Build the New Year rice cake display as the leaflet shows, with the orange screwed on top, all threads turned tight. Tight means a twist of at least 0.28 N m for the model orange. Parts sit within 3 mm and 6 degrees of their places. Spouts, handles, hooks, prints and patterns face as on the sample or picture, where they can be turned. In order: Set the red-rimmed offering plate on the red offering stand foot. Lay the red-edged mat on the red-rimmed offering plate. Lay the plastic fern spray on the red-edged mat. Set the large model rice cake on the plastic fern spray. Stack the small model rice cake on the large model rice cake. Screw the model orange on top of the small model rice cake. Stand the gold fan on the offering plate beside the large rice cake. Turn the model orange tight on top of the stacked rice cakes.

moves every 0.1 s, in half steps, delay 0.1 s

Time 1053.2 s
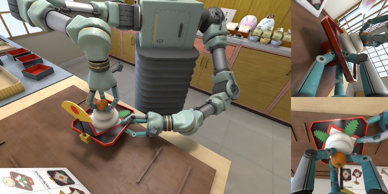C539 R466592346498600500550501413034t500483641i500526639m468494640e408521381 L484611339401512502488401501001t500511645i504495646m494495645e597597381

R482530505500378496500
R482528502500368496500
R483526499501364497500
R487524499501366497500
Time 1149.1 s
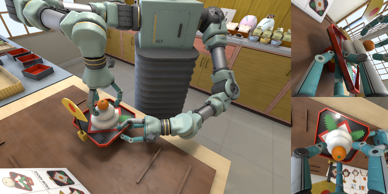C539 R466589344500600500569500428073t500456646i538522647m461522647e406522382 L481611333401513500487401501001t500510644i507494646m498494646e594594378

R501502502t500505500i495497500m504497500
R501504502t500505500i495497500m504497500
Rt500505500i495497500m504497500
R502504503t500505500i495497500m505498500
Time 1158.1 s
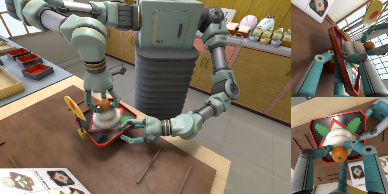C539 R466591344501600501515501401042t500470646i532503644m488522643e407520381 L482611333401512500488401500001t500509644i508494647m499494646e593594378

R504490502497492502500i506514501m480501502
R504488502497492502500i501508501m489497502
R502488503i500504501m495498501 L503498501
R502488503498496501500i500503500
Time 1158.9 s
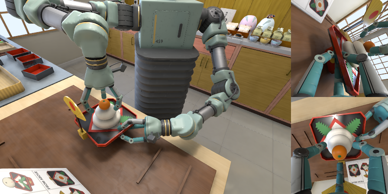C539 R466589344499600499522499402076t500454647i540523646m461524647e408519381 L482611333401512500488401500001t500509644i508494647m499494646e594593378

R502494503 Lt500486492i479513485m517513485
R502490503 Lt500500501i499500500m501500500
R502482503 Lt500501500i501500500m499499500
R501476502 Lt500502500i502499500m498499500
R501468502 Lt500503499i502499499m497499499
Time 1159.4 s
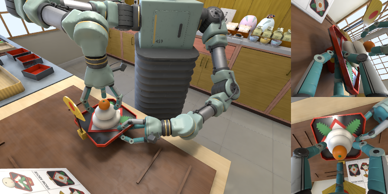C539 R466588344499600499522499402076t500454647i540523646m461523647e408518382 L482611332401513500487401501006t500512645i510492648m497492647e594593378

R501462502 L499498503t500508500i507496499m490496500
R504456502 Lt500520501i514493499m481492500
R504450502 Lt500519502i514493500m480493501
R504446502 L502498503t500510501
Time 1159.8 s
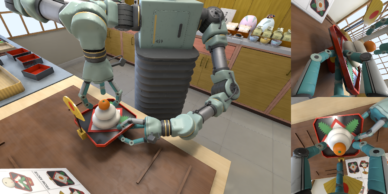C539 R466583344499600499521499402076t500454647i540523646m461523647e408515383 L482611332401513500487401501022t500521645i516489647m488489646e594594378

R502442503 Lt500501500
R502442503 Lt500498500
R502442503 L504498502m497500500
R501444502 L514498503
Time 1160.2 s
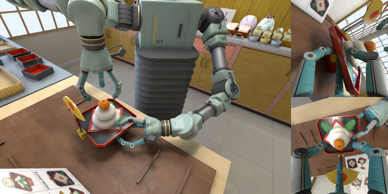C539 R466574344499600499522499402076t500454647i540523646m461523647e408510384 L482611332401513500487401501044t500531646i526484647m475485647e594594378

R502446503 L525498503m497500500
R502452503 L538498504
R502456503 L546498501m500499500
R502464503 L549496502m501500500
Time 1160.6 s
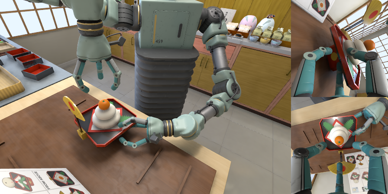C539 R466566344500600499521499402076t500454647i540523646m461523647e409506385 L485612332401513500487401501045t500530646i526484647m473485647e596594379

R501468502 L550496501
R501474502 L553496504
R501480502 L557496504
R502484503 L562490503
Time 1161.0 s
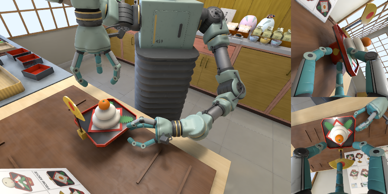C539 R466561344499600499522499402076t500454647i540523646m461523647e410503386 L493611332401513500487401501045t500530646i526484647m474485647e602594380

L563480502
R502492503 L559470503
L552464503
L542464502
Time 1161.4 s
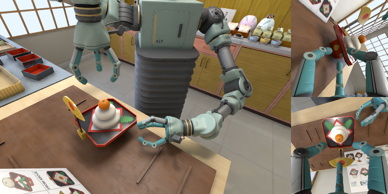C539 R466559344499600499522499402076t500454647i540523646m461523647e410502387 L502610333401513500487401501045t500530646i526484647m474485647e611593382

L531466504
L519476504
L509486503
hold
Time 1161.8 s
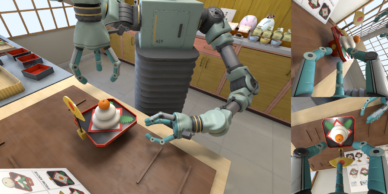C539 R466559344499600499522499402076t500454647i540523646m461523647e410502387 L508604333401513500487401501045t500530646i526484647m474485647e616590382

hold
hold
hold
hold
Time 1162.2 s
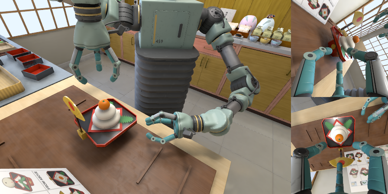C539 R466559344499600499522499402076t500454647i540523646m461523647e410502387 L508604333401513500487401501045t500530646i526484647m474485647e617590382

hold
hold
hold
hold
